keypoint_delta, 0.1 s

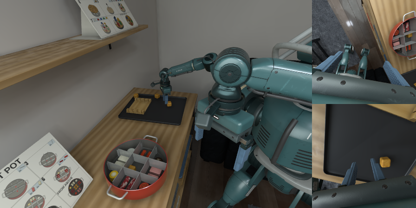R 31 624 1069, -1 100 3, -23 -3 97, 36. L 132 323 306, 0 100 0, -54 0 84, 110. Base. Camera 725, -3 52 85, 100 6 0

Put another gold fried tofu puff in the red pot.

R516504548497498497506500499 L500500500
